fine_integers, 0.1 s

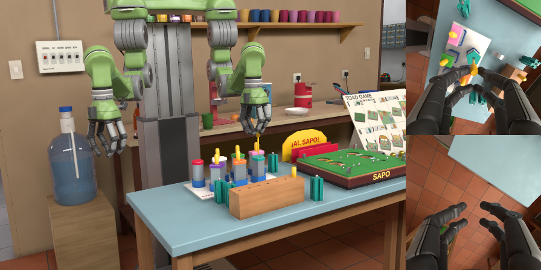R 427 -393 999, 0 0 -100, 84 54 0, 23, tips 18 -19 146, 18 20 147, -18 19 147, -18 -20 147. L 448 103 997, 1 0 -100, 94 35 1, 10, tips 18 13 146, 18 -13 146, -18 -6 144, -18 7 144. Base. Camera 1460 -588 1236, -88 43 -20, 45 89 -5
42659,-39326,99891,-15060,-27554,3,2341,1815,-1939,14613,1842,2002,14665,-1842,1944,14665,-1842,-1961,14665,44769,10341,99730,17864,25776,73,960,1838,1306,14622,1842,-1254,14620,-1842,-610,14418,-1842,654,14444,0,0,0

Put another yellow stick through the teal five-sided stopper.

42701,-39332,99867,-15062,-27558,32,2357,1814,-1946,14612,1842,1968,14695,-1842,1977,14675,-1842,-1994,14674,44656,10229,98422,17871,25784,71,0,1838,407,14322,1842,-4,14170,-1842,139,14121,-1842,-46,14145,-14,-10,0
